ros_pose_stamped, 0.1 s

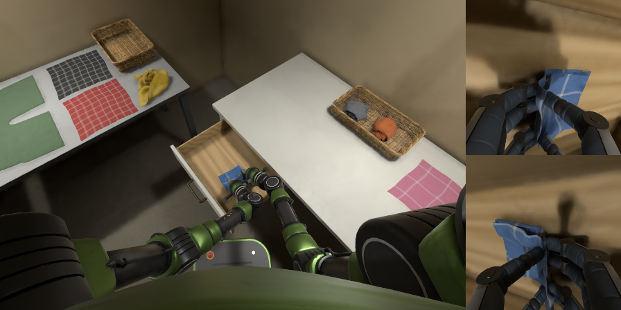R 471 -87 695, 25 27 -93, -77 -53 -36, 0, tips 0 -7 142, 12 10 145, -12 10 145. L 427 -24 695, 35 14 -93, 77 53 37, 0, tips 0 6 143, 12 -10 145, -12 -9 145. Base. Head -3 62. Camera 97 -4 1674, 47 -2 -88, -5 -100 0
right_pose: {position: {x: 0.4708, y: -0.0874, z: 0.6950}, orientation: {x: -0.873, y: 0.449, z: -0.051, w: 0.182}}
right_gripper: {position: 0.0003}
right_thumb: {thumb_x: 0.0000, thumb_y: -0.0071, thumb_z: 0.1422}
right_index: {index_x: 0.0115, index_y: 0.0102, index_z: 0.1447}
right_middle: {middle_x: -0.0115, middle_y: 0.0104, middle_z: 0.1454}
left_pose: {position: {x: 0.4273, y: -0.0238, z: 0.6947}, orientation: {x: 0.464, y: 0.865, z: 0.147, w: 0.122}}
left_gripper: {position: 0.0000}
left_thumb: {thumb_x: 0.0000, thumb_y: 0.0065, thumb_z: 0.1428}
left_index: {index_x: 0.0115, index_y: -0.0095, index_z: 0.1455}
left_middle: {middle_x: -0.0115, middle_y: -0.0087, middle_z: 0.1452}
base: {forward: 0.0000, left: 0.0000, turn_left: 0.000}
head: {pan: -0.052, tilt: 1.082}

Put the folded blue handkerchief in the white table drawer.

right_pose: {position: {x: 0.4583, y: -0.0960, z: 0.6870}, orientation: {x: -0.871, y: 0.448, z: -0.053, w: 0.192}}
right_gripper: {position: 0.0000}
right_thumb: {thumb_x: 0.0000, thumb_y: 0.0019, thumb_z: 0.1380}
right_index: {index_x: 0.0115, index_y: 0.0032, index_z: 0.1422}
right_middle: {middle_x: -0.0115, middle_y: 0.0026, middle_z: 0.1416}
left_pose: {position: {x: 0.4150, y: -0.0320, z: 0.6865}, orientation: {x: 0.463, y: 0.864, z: 0.154, w: 0.126}}
left_thumb: {thumb_x: 0.0000, thumb_y: -0.0030, thumb_z: 0.1384}
left_index: {index_x: 0.0115, index_y: -0.0006, index_z: 0.1420}
left_middle: {middle_x: -0.0115, middle_y: 0.0000, middle_z: 0.1413}
